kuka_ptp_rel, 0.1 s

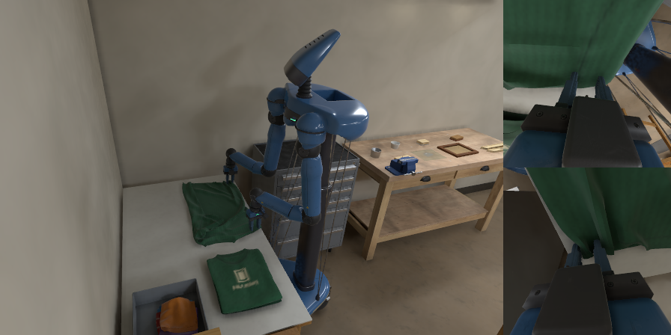R joints 54 0 98 2 -96 -143, 301 -503 14, 5 0 -100, 100 0 5, 26. L joints -46 -15 114 0 -98 -32, 261 31 18, 0 0 -100, -98 -22 0, 36. Torso joints 748. Base. Camera 685 1443 1206, -24 -85 -48, -97 25 3

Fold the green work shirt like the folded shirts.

R: PTP_REL {A1 0.13, A2 -0.04, A3 -0.03, A4 0.18, A5 0.10, A6 -0.11}
R: GRIP(23.3)
